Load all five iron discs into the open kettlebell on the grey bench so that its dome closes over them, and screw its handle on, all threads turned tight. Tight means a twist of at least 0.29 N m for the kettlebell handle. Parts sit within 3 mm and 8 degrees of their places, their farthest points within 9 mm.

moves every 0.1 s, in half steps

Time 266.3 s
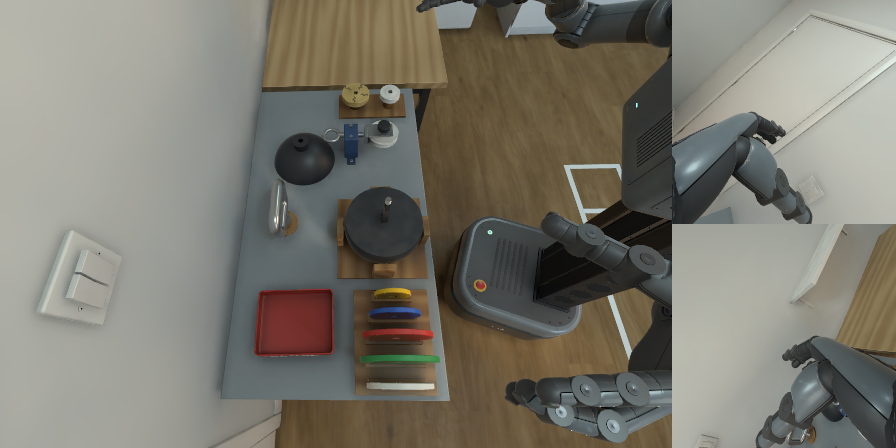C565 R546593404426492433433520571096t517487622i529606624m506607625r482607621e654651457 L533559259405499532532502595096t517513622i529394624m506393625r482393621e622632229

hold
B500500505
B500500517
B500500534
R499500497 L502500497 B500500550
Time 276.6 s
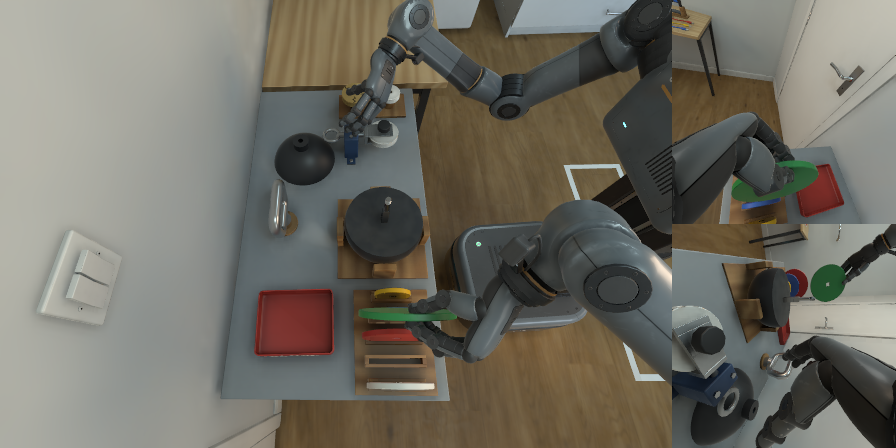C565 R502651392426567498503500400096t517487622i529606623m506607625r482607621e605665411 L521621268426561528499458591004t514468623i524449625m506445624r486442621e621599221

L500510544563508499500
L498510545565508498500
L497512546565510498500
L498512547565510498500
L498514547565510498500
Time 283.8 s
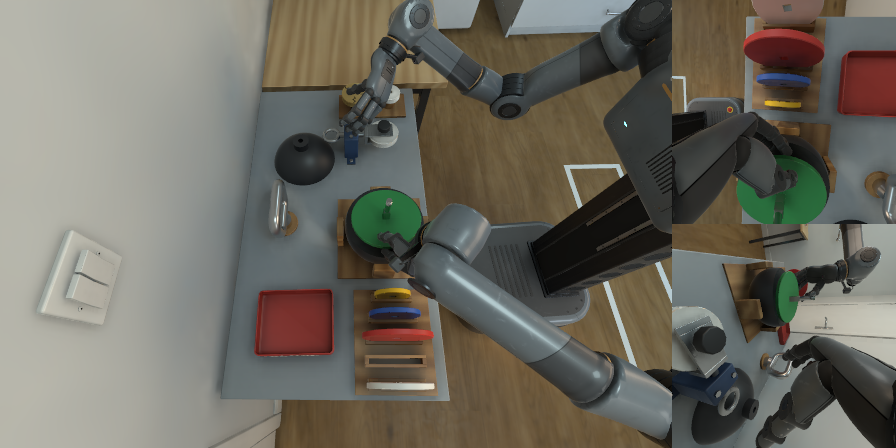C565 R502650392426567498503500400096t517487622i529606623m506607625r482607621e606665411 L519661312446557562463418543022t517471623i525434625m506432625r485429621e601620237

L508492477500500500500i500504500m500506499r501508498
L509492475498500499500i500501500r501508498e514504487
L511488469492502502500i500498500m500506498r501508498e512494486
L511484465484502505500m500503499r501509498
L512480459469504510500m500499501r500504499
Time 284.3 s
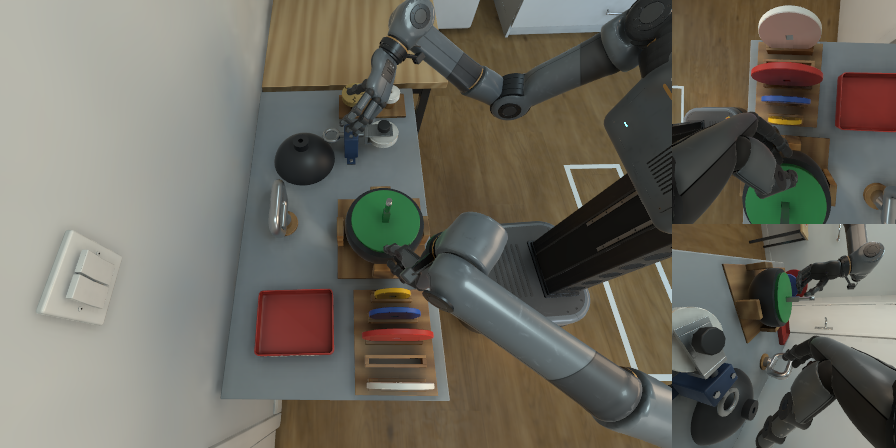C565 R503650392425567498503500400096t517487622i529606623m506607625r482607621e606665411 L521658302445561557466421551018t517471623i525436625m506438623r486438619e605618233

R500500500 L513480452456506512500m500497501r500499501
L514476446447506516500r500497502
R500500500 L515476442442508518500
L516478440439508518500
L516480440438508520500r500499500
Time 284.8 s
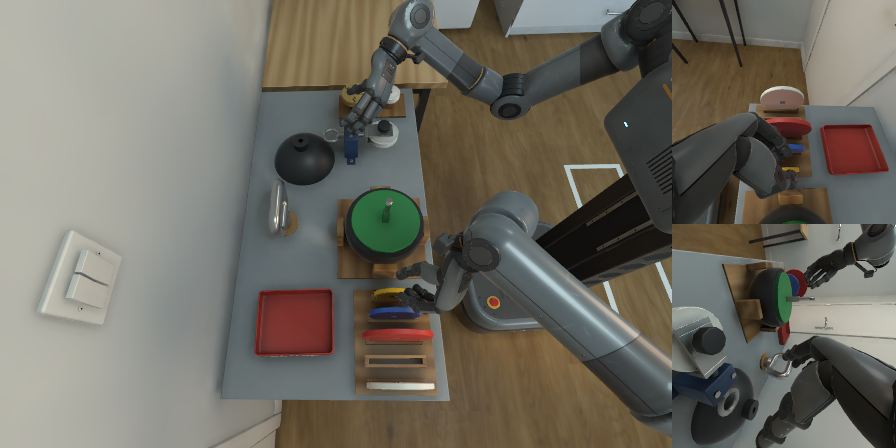C565 R503650392425567498503500400096t517487622i529606623m506607625r482607621e606665411 L525652286436573526482453587020t517471623i525435625m506435624r486435621e607607230

L516484440438508520500
L515488442441506519500
L514494446446506518500
L513500452452506516500
L509500464464504512500
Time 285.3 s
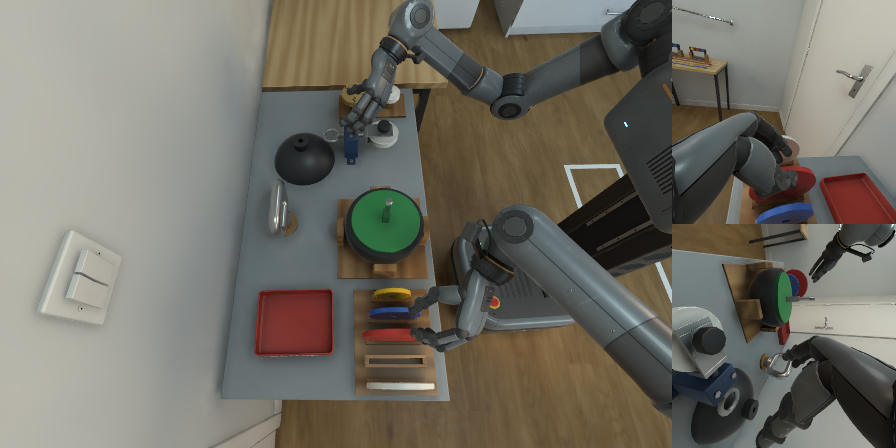C565 R503650392426567498503500400096t517487622i529606623m506607625r482607621e606665411 L528649271425566495493499600020t517471623i525435625m506435624r486435621e610601227

L506500478477502508500
L503500490488500505500
L501502498
hold
hold
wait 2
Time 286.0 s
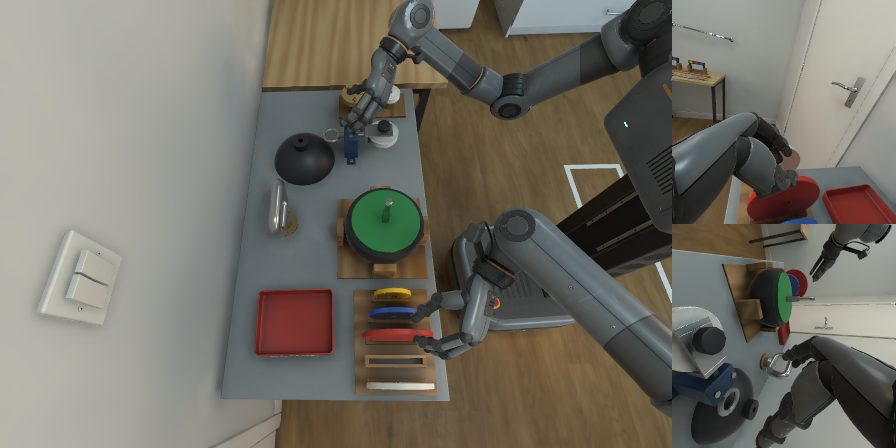C565 R503650392426567498503500400096t517487622i529606623m506607625r482607621e606665411 L529649269423563491493506600020t517471623i525435625m506435624r486435621e610601227

hold
L498504499
hold
L498502499
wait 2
L500504500498500499500
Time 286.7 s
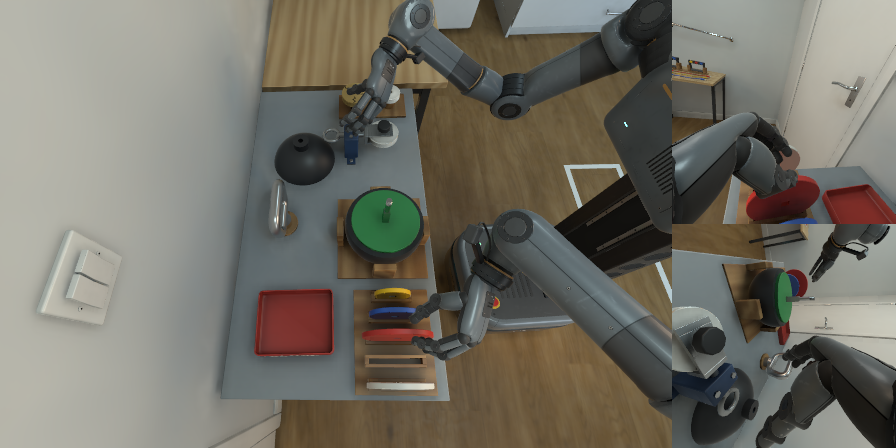C565 R503650392426567498503500400096t517487622i529606623m506607625r482607621e606665411 L528650268423564491493506600020t517471623i525435625m506435624r486435621e610601227

L497512501
L493520501
L490526501
L488530500e486506508
L486530501e482500511
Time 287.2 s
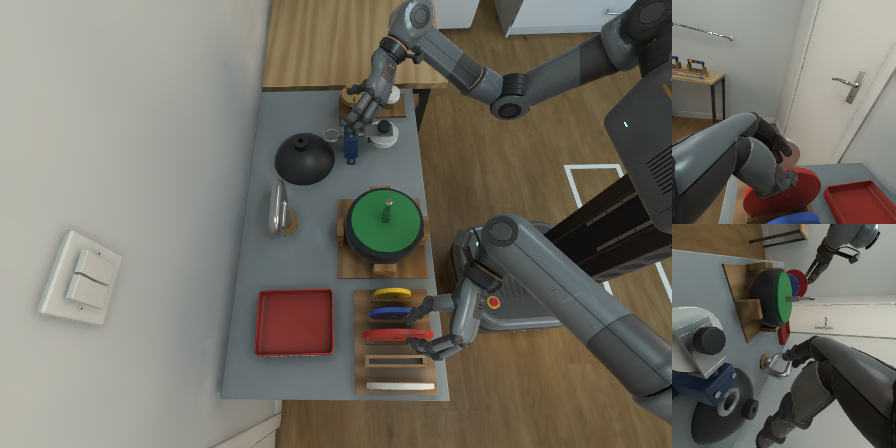C565 R502650392426567498503500400096t517487622i529606623m506607625r482607621e606665411 L526656268424564490493507600020t517471623i525435625m506435624r486435621e608603229

L486526501e485502510
L488524500
L494518499
L496512500
hold
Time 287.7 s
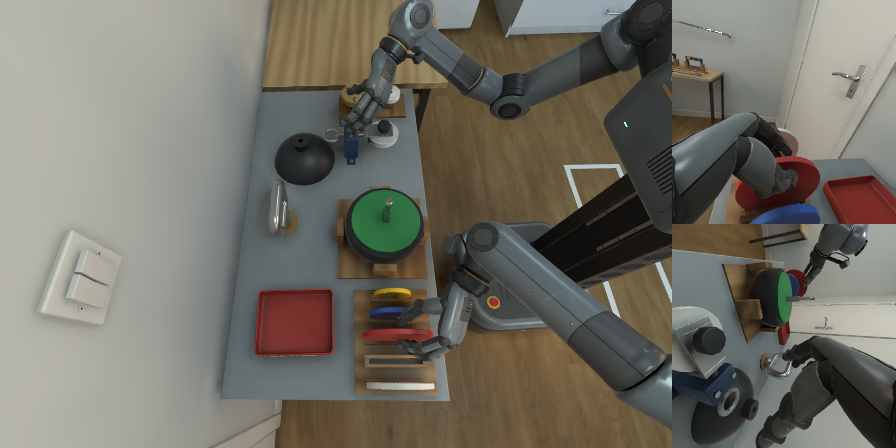C565 R502650392426567498503500400096t517487622i529606623m506607625r482607621e606665411 L523662268424564490493507600020t517471623i525435625m506435624r486435621e605605231

hold
hold
Lt499496500i499506500m500504500r500505500
hold
Lt500496500i499506499m500504500r500505500
Lt500496500i499507499m500505500r500505500
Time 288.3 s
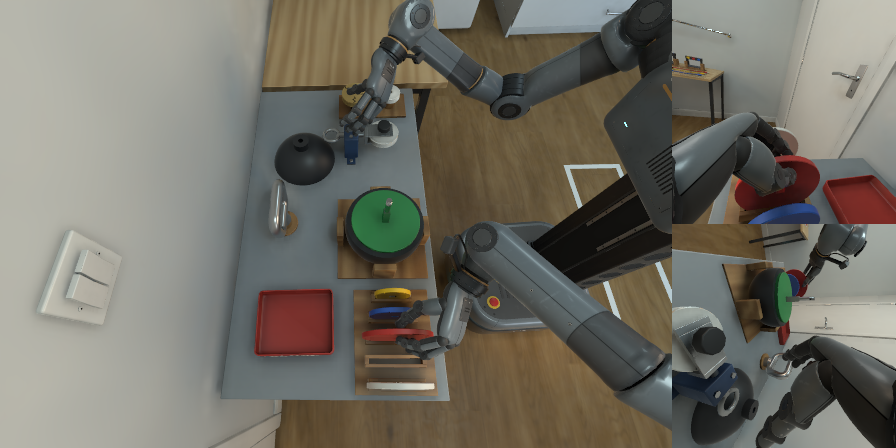C565 R502650392426567498503500400096t517487622i529606623m506607625r482607621e606665411 L523662268424564490493507600012t517468623i525441625m506439624r486439621e605605231

Lt500496500r500505500
Lt500501500i500502500m500505500r500506500
Li500499500m500505500r500501500
Li500498500m500505500
Lt501490498i500504499m500501499r500502499
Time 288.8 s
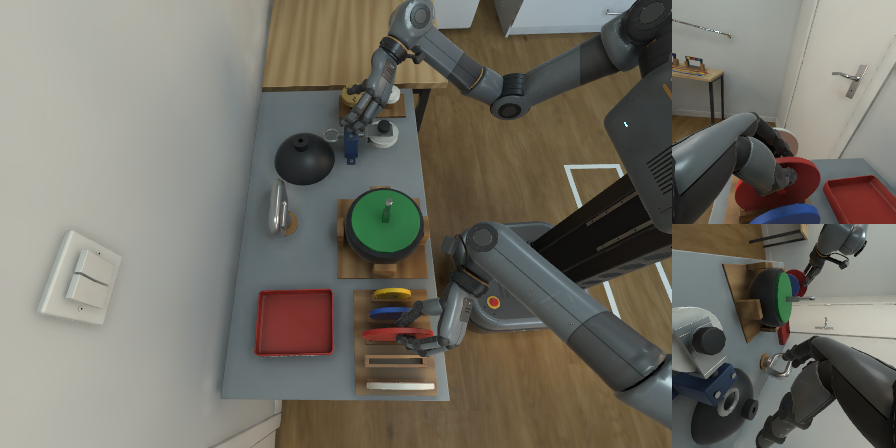C565 R503650392425567498503500400096t517487622i529606623m506607625r482607621e606665411 L523662268424564490493507600009t517469624i524443625m506445625r487443621e605605231

Lt503476492i499512495m500504497r500504498
Lt504465485i498519492m500508495r500505498
Lt505464482i498520490m500511494r501506497
L500496500t505465483
L500492500
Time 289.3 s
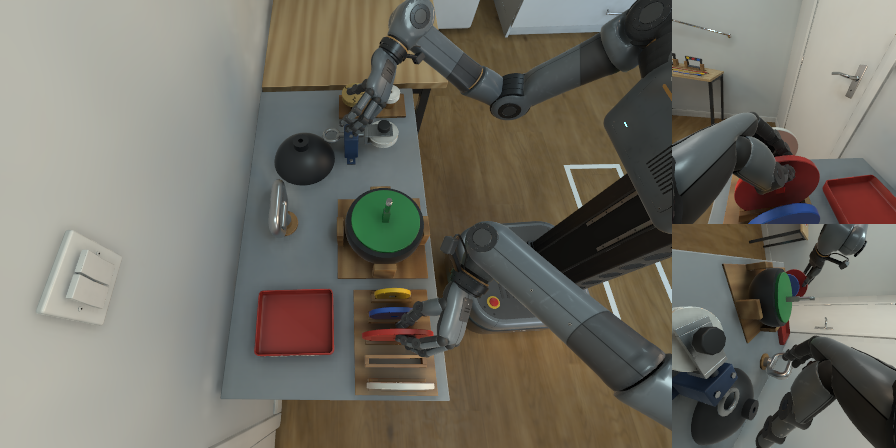C565 R502650392426567498503500400096t517487622i529606623m506607625r482607621e606665411 L523662268424564490493507600004t516465623i524445624m506444624r487443621e605605231

L500480500
L502460501
L502434501
L505410503
L507400504502500501500
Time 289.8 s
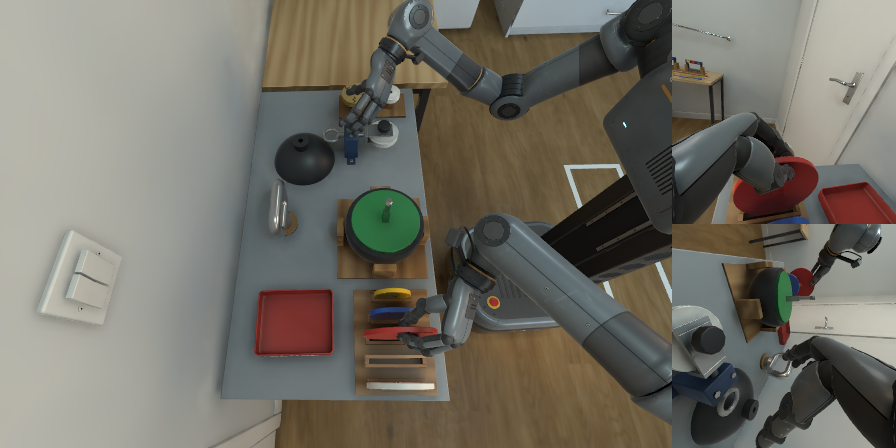C565 R502650392426567498503500400096t517487622i529606623m506607625r482607621e605665411 L523651268424564490493507600004t515465623i524445624m506444624r487444621e607600229

L504402505506500501500
L502418508516502500500
L502438513528504500500
L501458519538506501500
L499476522548508500500t508465483r500504498
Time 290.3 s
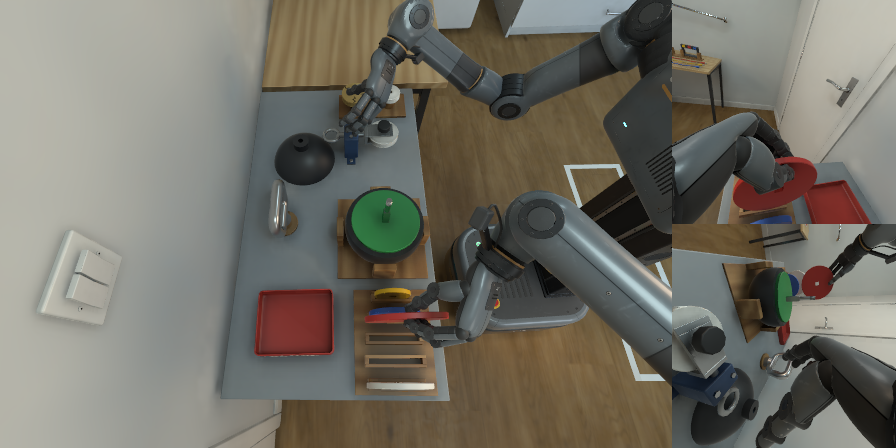C565 R502650392426567498503500400096t517487622i529606623m506607625r482607621e606665411 L523633271424565505496487599004t515465623i524445624m506444624r487444621e613593226

L501488523556508499500
L501492523560508500500
L500496525560510500500
L499496527560510500500
L498496529562510501500
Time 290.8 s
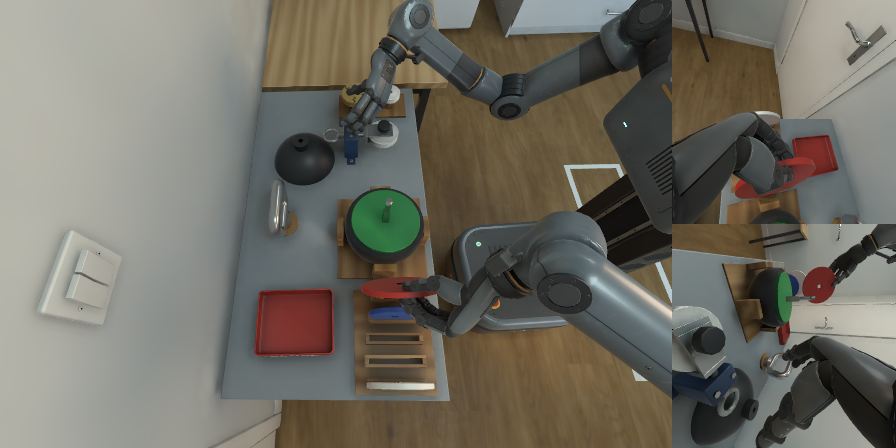C565 R502650392426567498503500400096t517487622i529606623m506607625r482607621e606665411 L522632279427553543502439579004t514466623i524446623m506444624r486442621e623594221

L498496529562510501500t510464482i499517492
L499498527562508501500
L499498530562508501500
L499498530563510499500e524518491
L497498530563510499500
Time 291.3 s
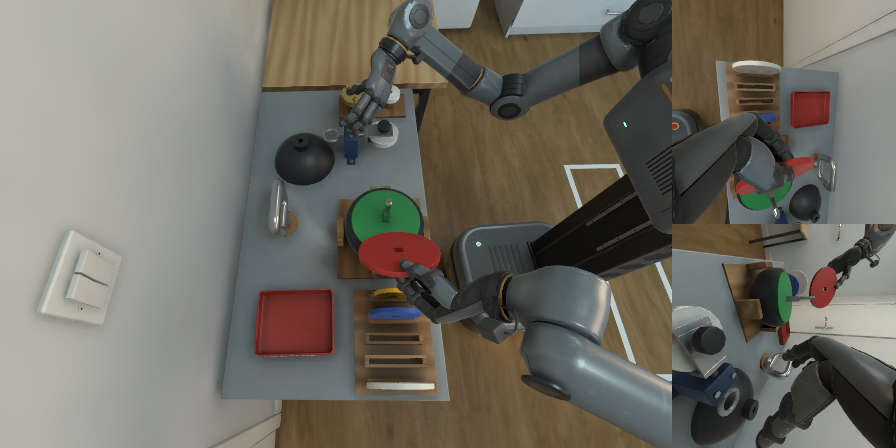C565 R502650392426567498503500400096t517487622i529606623m506607625r482607621e606665411 L521632288432522570506406535005t514466623i524446623m506443624r486441621e630598218

L495498529564510502500
L497500533564510500500
L496504535560508500500
L496508539553506500500
L497516546542504499500
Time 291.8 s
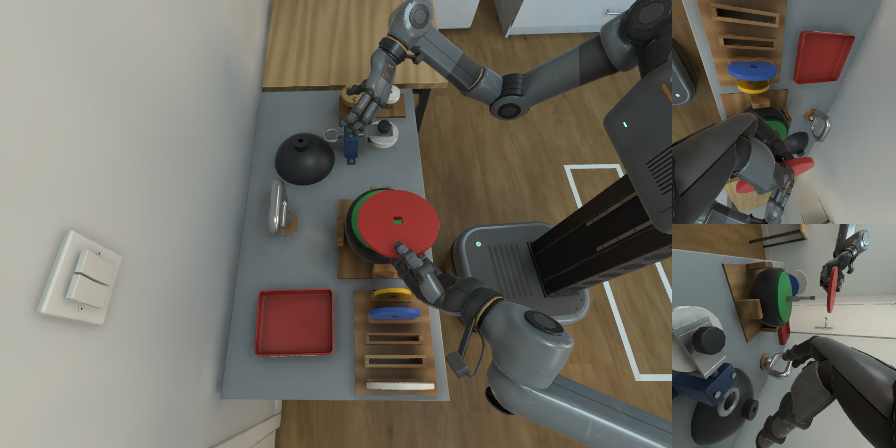C565 R502650392426567498503500400096t517487622i529606623m506607625r482607621e606665411 L520633297438483576506402484005t515466623i524446623m506442625r486440621e631615218

L495524557531502499500t511464482m500514494
L496530560518502501500
L497530558
L498522547
L502512533
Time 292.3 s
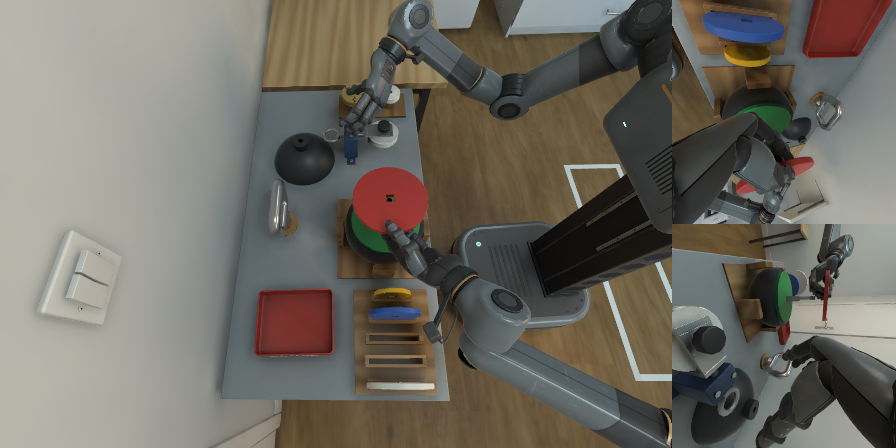C565 R502651392426567498503500400096t517487622i529606623m506607625r482607621e606665411 L518641311439473575506404471005t515466623i524446623m506442625r486441621e625627223

L504504518
L502498508
L501496503505500498500
L502494501
hold
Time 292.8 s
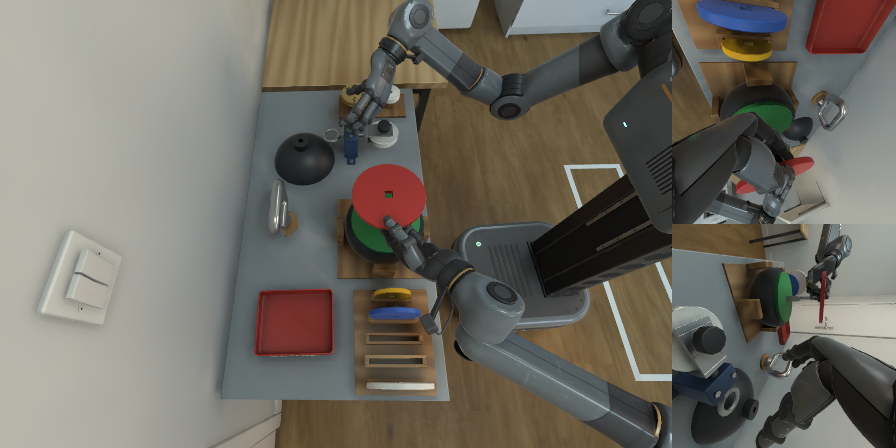C565 R502651392426567498503500400096t517487622i529606623m506607625r482607621e606665411 L518642314439473575506405471005t515466623i524446623m506442625r486441621e624628223

L503492502505500498500
L503494502
L503496502
L505500503506498501500
L508506502
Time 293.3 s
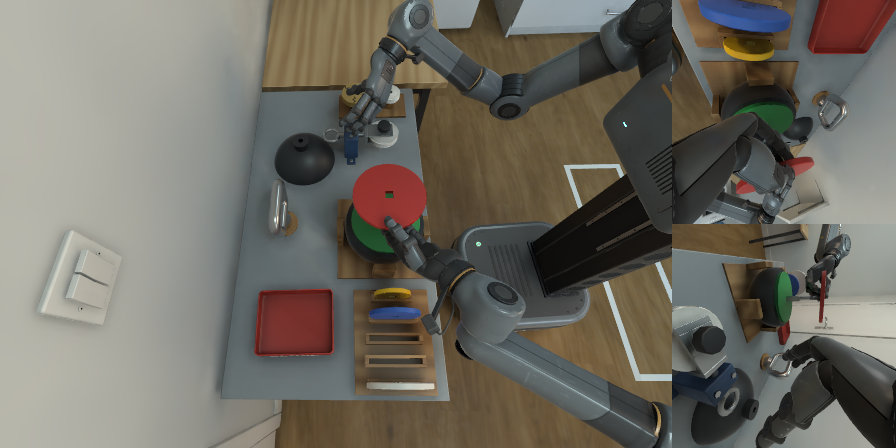C565 R502651392426567498503500400096t517487622i529606623m506607625r482607621e606665411 L519643314438472574506405469005t515466623i524446623m506442625r486441621e624628223

L508512502
L505518503504500498500t511464482i499516493m500514493
L503522502
L502522501496500495500
L503518502487500490500
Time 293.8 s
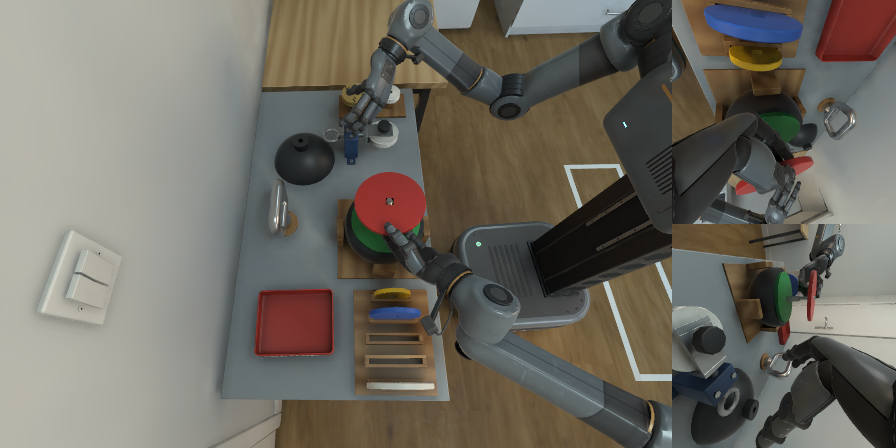C565 R502651392426567498503500400096t517487622i529606623m506607625r482607621e606665411 L519650314438477575503404474005t516466624i524446624m506442625r486441621e625630224

L503510502478500485500
L503506502472502480500
L502504501471502479500
L502504501468502480500
L502502501468502480500
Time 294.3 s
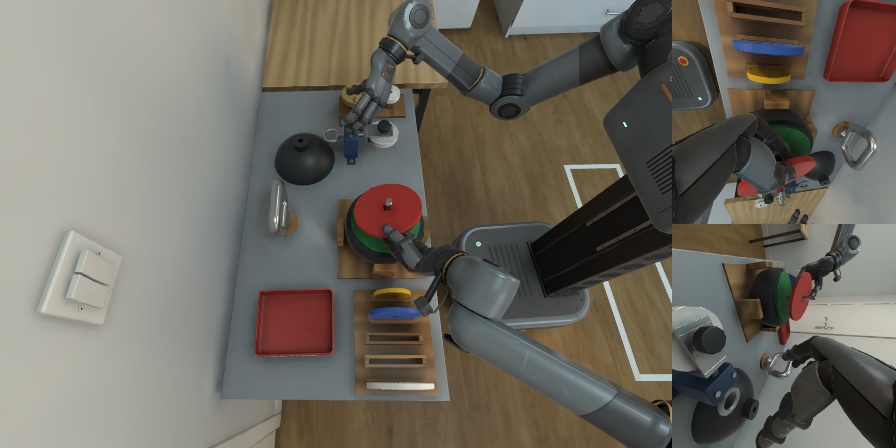C565 R502651392426567498503500400096t517487622i529606623m506607625r482607621e606665411 L519654314438511577486401503005t517465623i524445624m506443624r486442621e615612224

L503504499466502479500
L503508499466502479500i499518492
L502508501466502479500
L502510501466500479500i498520491
L501510503470500480500
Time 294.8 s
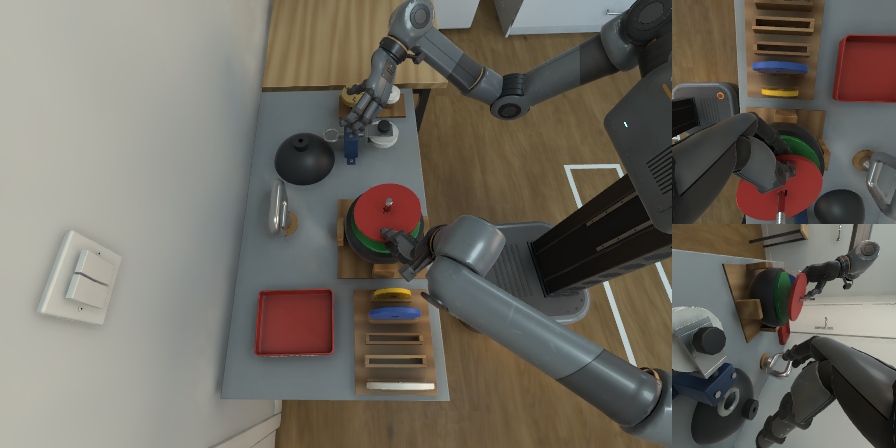C565 R502650392426567498503500400096t517487622i529606623m506607625r482607621e606665411 L519658314443546568468411534004t519463623i524443625m506443625r486442621e604603232

L501508503477502484500t506468484i498522489
L502504501484502488500
Lt505470485i498525488m500515492
L503502499498498496500
hold
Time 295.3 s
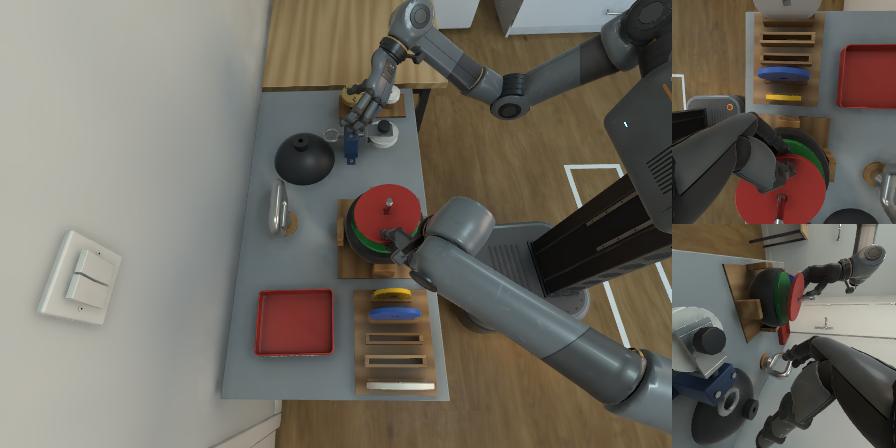C565 R503650392425567498503500400096t517487622i529606623m506607625r482607621e606665411 L519659314446556564464417542003t519462622i524442626m506442625r486442621e599601236

hold
L500506500497500498500t503477490i498519492m500512494r500505498
Lt501492497i499507498m500504498r500502499
Lt500501500i500499500m500499500r500499500
Lt500501500r500498500
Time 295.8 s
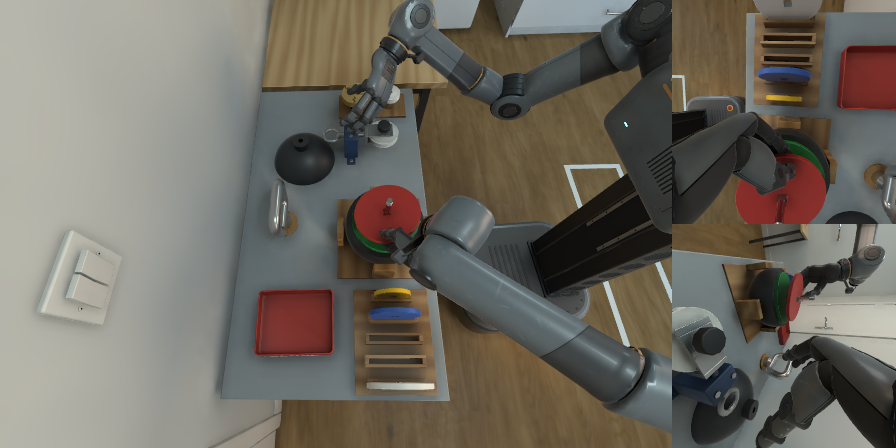C565 R503650392425567498503500400096t517487622i529606623m506607625r482607621e606665411 L520660314447557563463418543007t519464622i525440626m506441626r486440622e599601236

L499500502t500501500i500499499m500498499r500498500
Lt500501500i500498500m500499500r500499499
Lt500506500i501493499m500495499r500496499
Lt499508501i501493499m500495499r500496499
Lt498506501i500496499m500495498r500497499
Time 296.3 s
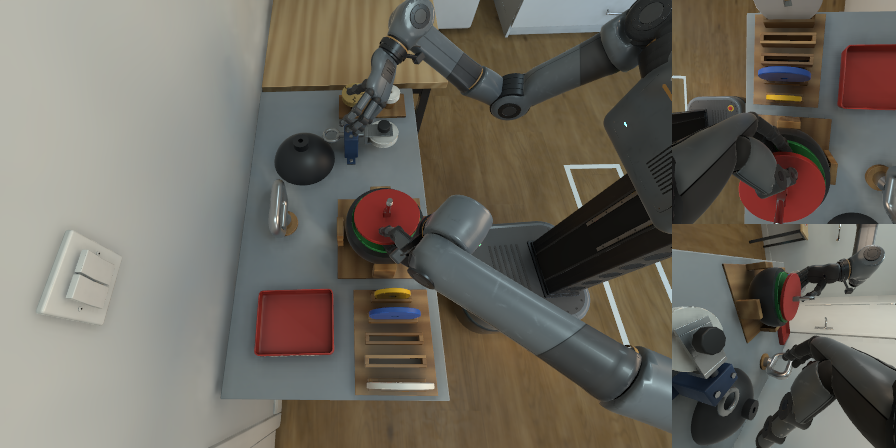C565 R502650392426567498503500400096t517487622i529606623m506607625r482607621e606665411 L519660314447557563463418544021t519470623i525433625m506433625r485431622e599601237

Lt498502501i500500499
Li500502500m500500499
L502496497m500501499r500504499
L502494497i500503500m500502499r500506498
L504492493i500503500m500503499
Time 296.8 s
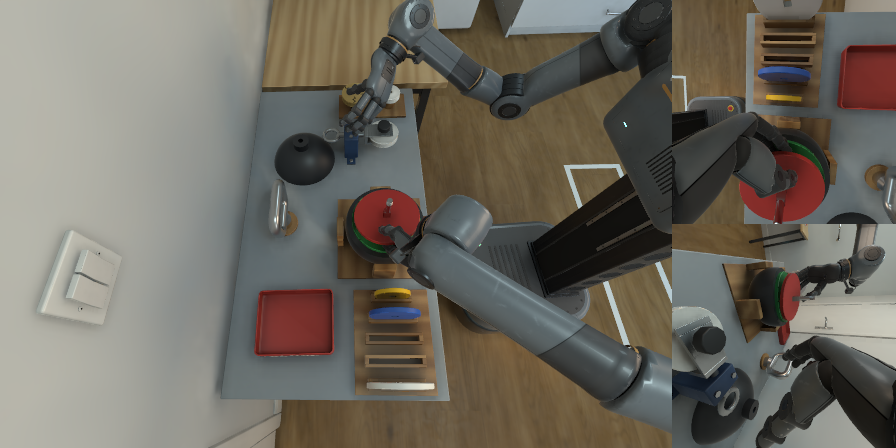C565 R502650392426567498503500400096t517487622i529606623m506607625r482607621e606665411 L519660314447557563463418544022t517471624i525433625m506432625r485430621e599601237

L505490491i500504499m500504499r501507498
L507490488
L509492484m500505499r501508498
L509492480i500504499
L511494476498500499500m500505499r501507498
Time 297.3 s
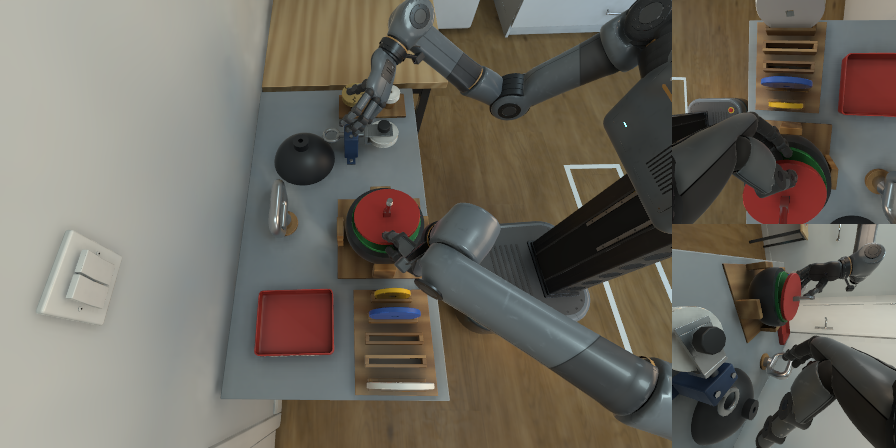C565 R502650392426567498503500400096t517487622i529606623m506607625r482607621e606665411 L521659310447557562463418544019t517471624i525437624m506434625r486433621e601600234

L512492470495502502500i500499501r501507498
L510488462489502503500
L510486450478502506500m500499500r500504499
L510488437466504511500i500499500m500498501r500498501e520462489
L509486423455506514500r500496502
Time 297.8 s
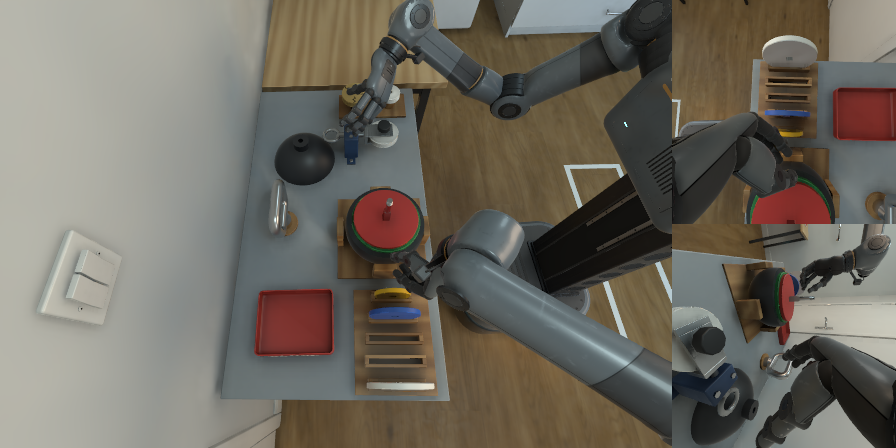C565 R502650392426567498503500400096t517487622i529606623m506607625r482607621e606665411 L523655296444565551471426561019t517471624i525435625m506436624r486437620e607594230

L510488414450506515500
L511494407444506517500m500499500
L511498403442506518500
L511498403443506520500
L510500405443506520500
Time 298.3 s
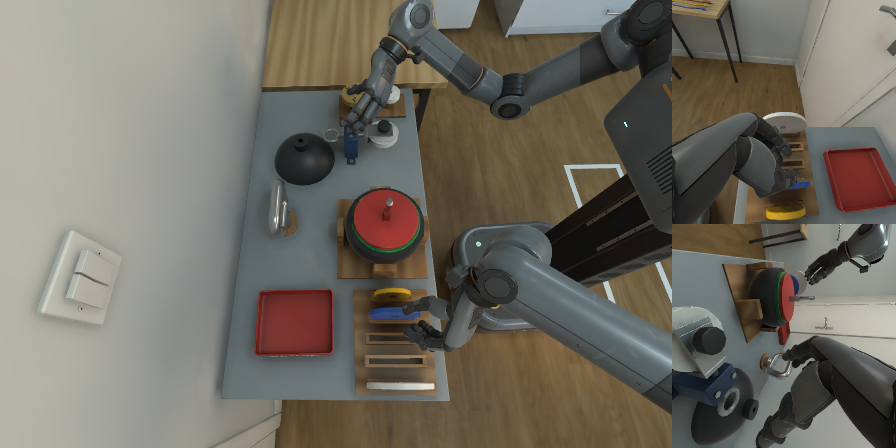C565 R502650392426567498503500400096t517487622i529606623m506607625r482607621e606665411 L526654269434573519486463592019t517471624i525435625m506435625r486435621e615587226

L511502407443504519500
L510502414447504516500
L508504424455504514500
L508504438464504512500
L506502457474502509500
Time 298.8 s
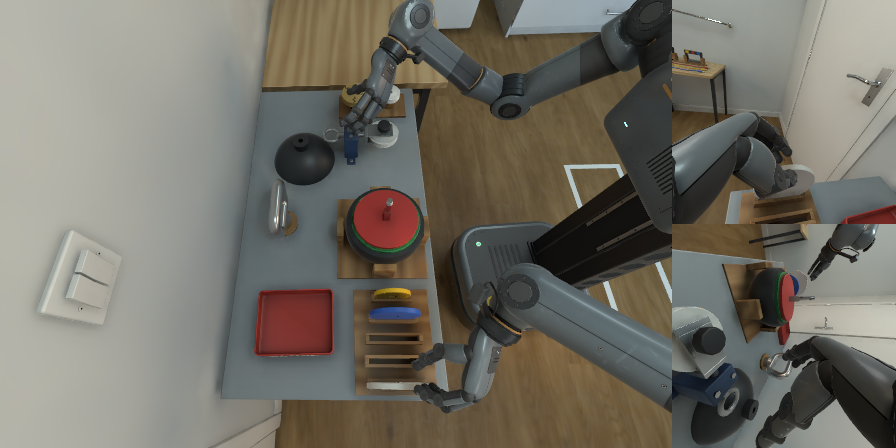C565 R503650392426567498503500400096t517487622i529606623m506607625r482607621e606665411 L528654248425566494493501600019t517471624i525435625m506435625r486435621e621587223

L504500472483500506500
hold
R500500500
hold
hold
L498506499
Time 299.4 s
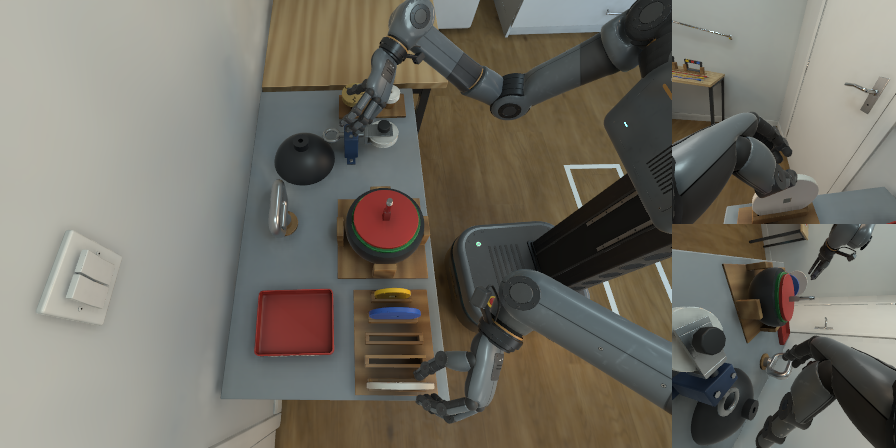C565 R502650392426567498503500400096t517487622i529606623m506607625r482607621e606665411 L528654246424564490493507600019t517471624i525435625m506435625r486435621e621588223

L494512499497502501500
L491518500e488502505
L488524500e482504508
L486528501
L487532499
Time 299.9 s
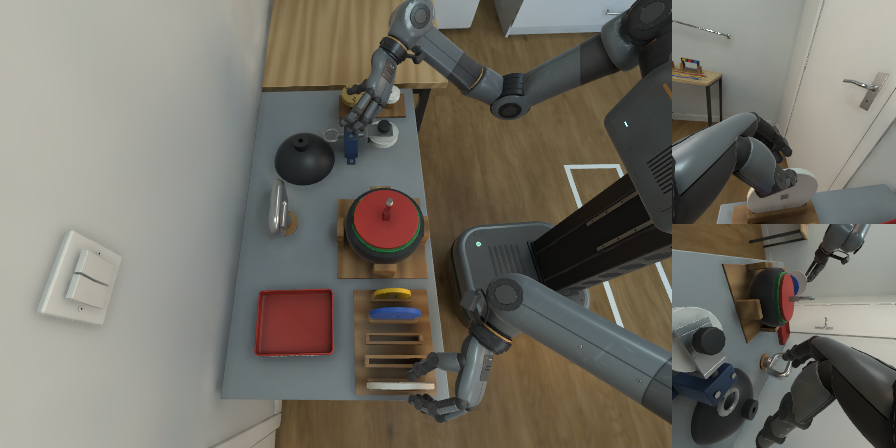C565 R503650392425567498503500400096t517487622i529606623m506607625r482607621e606665411 L526659246424564490494508600019t517471624i525435625m506435625r486435621e618589224

L487530499
L488524500
L493518501
L496510500
hold
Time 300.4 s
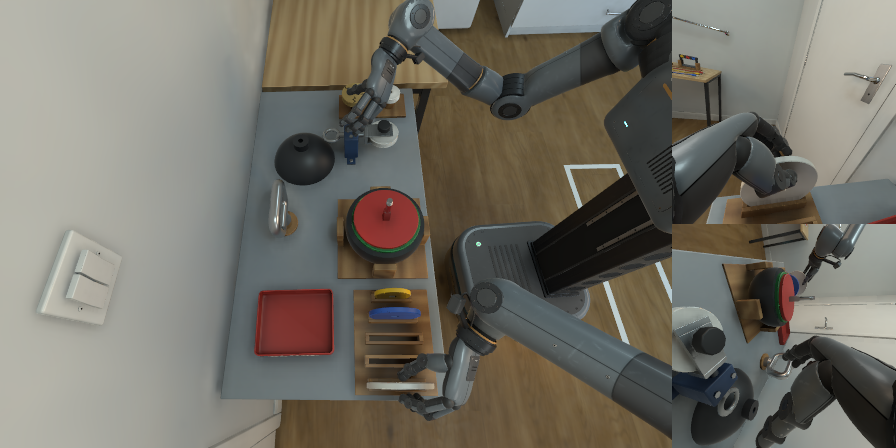C565 R502650392426567498503500400096t517487622i529606623m506607625r482607621e606665411 L523666246424564490494508600019t517471624i525435625m506435625r486435621e614593226

L500500500
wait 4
L500498500
hold
hold
hold
Lt500495500i499506500m500505500r500505500
hold
Lt500495500i499506500m500505500r500505500
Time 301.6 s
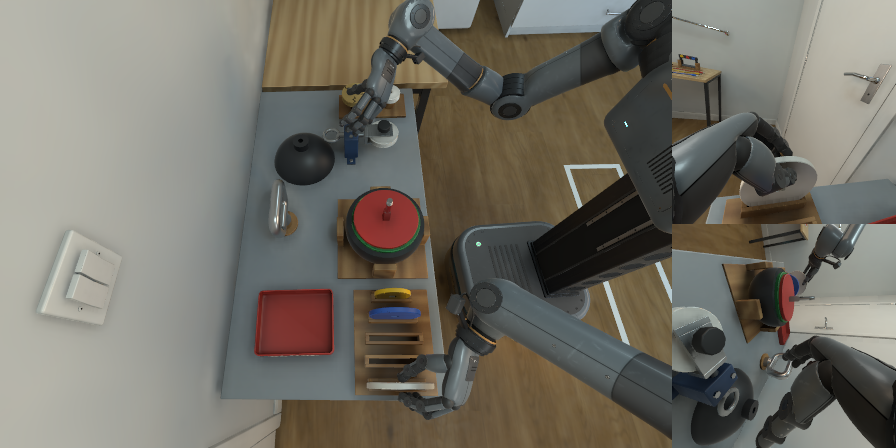C565 R502650392426567498503500400096t517487622i529606623m506607625r482607621e606665411 L523665246424564490494508600013t517468624i525439625m506438625r486438621e614593226

Lt500501500i499507500m500505500r500506500
Lt500501500i499506500m500505500r500505500
Li499507499m500505500r501506500
Li500502499m500505500r500501500
Lt500497499i500503499m500500499r500501499
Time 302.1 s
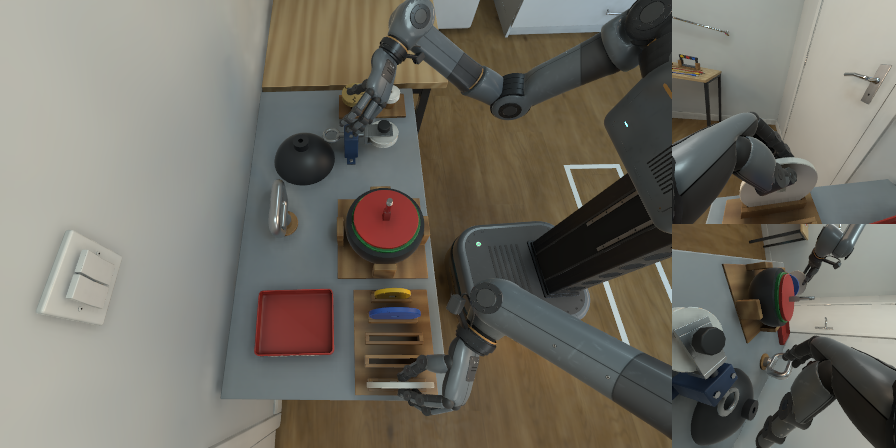C565 R503650392425567498503500400096t517487622i529606623m506607625r482607621e606665411 L523665246424564490494508600008t517470624i524446625m506445625r487445622e614592226

Lt502483495i499509497m500503498r500503499
Lt503470488i499517493m500506496r500504498
Lt505463482i498522489m500510495r500505498
Lt505465483r500506497
L499498502t505465483i498523489m500511495
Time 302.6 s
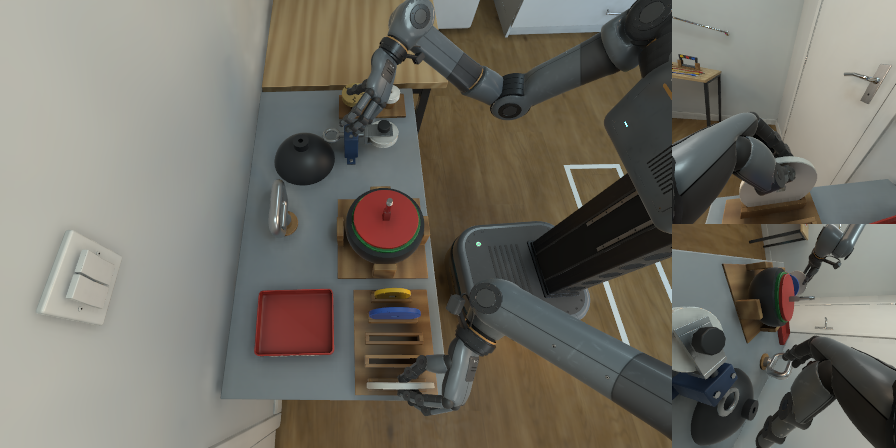C565 R502650392426567498503500400096t517487622i529606623m506607625r482607621e606665411 L523665246424564490494508600004t517466623i524446625m506445624r487445621e614593226

L501492503
L502480501
L500462500
L501438503
L504418505502502501500
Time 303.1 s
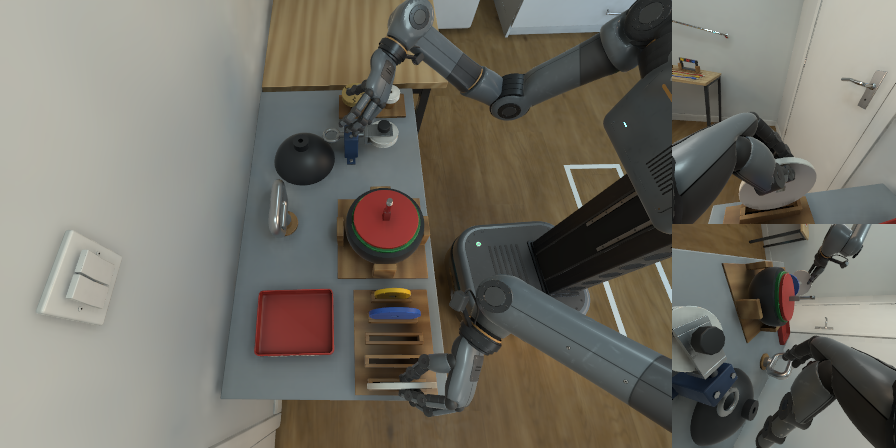C565 R502650392426567498503500400096t517487622i529606623m506607625r482607621e606665411 L523657246424564491494508600004t516466623i524447625m506446624r487445621e616590225

L505414512509502500500
L503422520518502501500
L499440530530506501500
L499456538543508501500
L501470547553508500500
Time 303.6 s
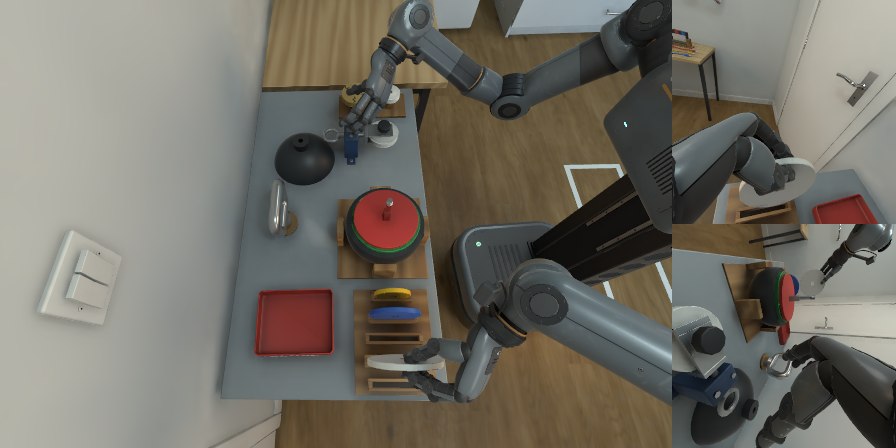C565 R502650392426567498503500400096t517487622i529606623m506607625r482607621e606665411 L522642254424564511498481598004t516467623i524447625m506446624r487445621e625584222

L500478553557508500500
L499482555557508500500t507464483m500510495r500504498
L501484556559510501500
L501484556560510500500
L501484556560510500500
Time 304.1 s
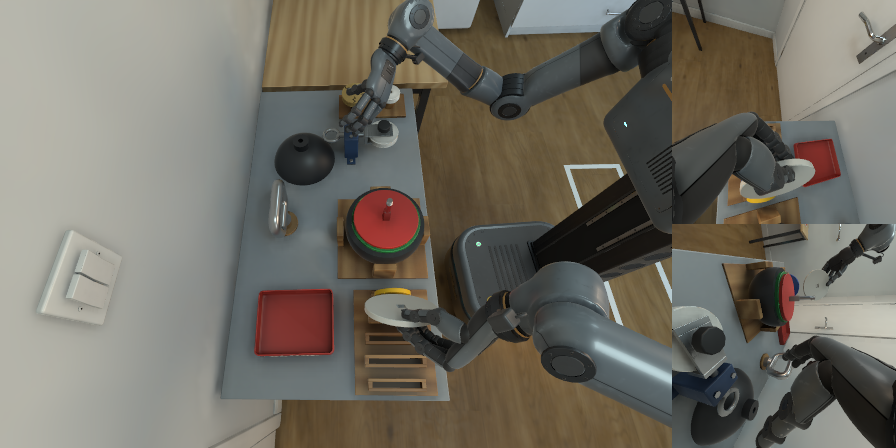C565 R502650392426567498503500400096t517487622i529606623m506607625r482607621e606665411 L522638268426551545504437578004t515467623i524448625m506445624r487443621e631584220

L498484556562510501500e516500495
L497486558562510501500
L499486559562510501500t509463482i498519490m500510495
L499488559562510501500
L499488559562508501500
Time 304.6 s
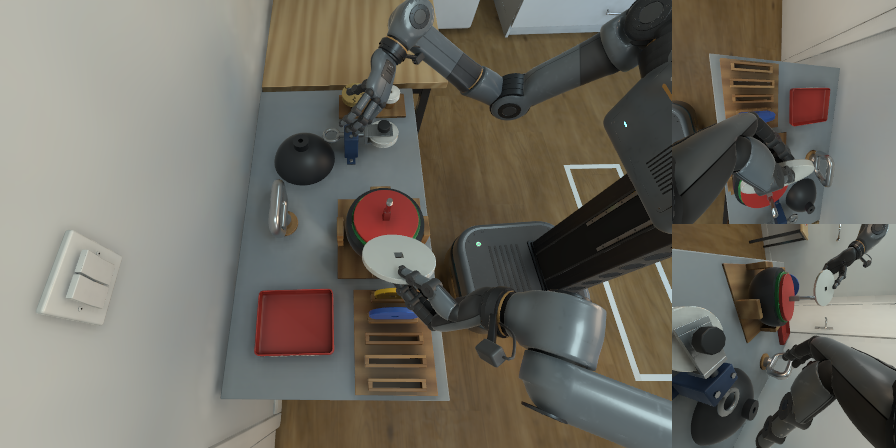C565 R502650392426567498503500400096t517487622i529606623m506607625r482607621e606665411 L521634287432514572509404528004t515468624i524449624m506445624r486443621e633587219

L499488559562508501500
L498492561559510501500
L497498563555508501500
L498510564544506500500t510462482
L499520566532504500500
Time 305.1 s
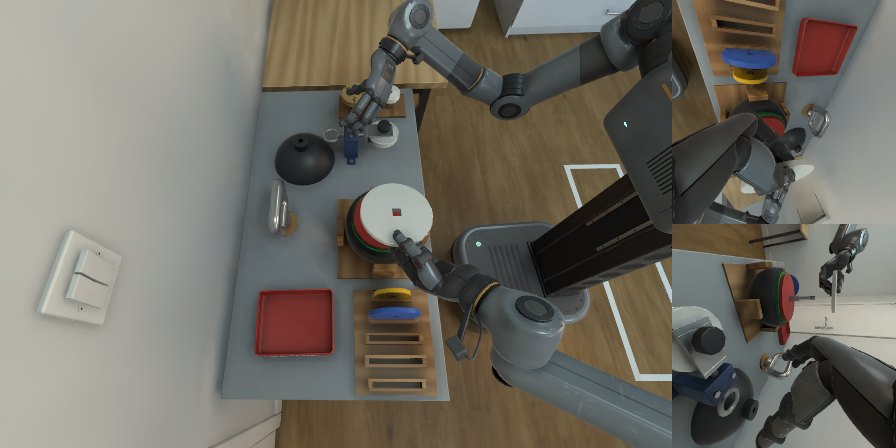C565 R502650392426567498503500400096t517487622i529606623m506607625r482607621e606665411 L520634303437481575509402483004t515468624i524449624m506445624r487443621e629600218

L500528564521502500500
L501530558512500500500
L502526545
L503518531
L502508517
